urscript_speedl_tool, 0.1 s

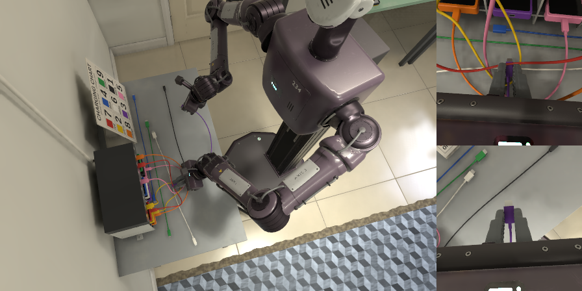R -92 1096 601, -40 90 15, 34 0 94, 14. L -125 1211 307, -68 71 -19, -26 0 96, 10. Base. Camera 1255, 3 93 37, 100 -4 0

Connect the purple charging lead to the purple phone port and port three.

speedl(in_tool([0.015, -0.022, -0.025, 0.07, -0.02, -0.15]), a=5) # right
rq_move(255) # right
speedl(in_tool([0.101, -0.004, 0.112, 0.00, 0.00, 0.00]), a=5) # left
rq_move(255) # left
set_base([0.000, 0.000, 0.00])
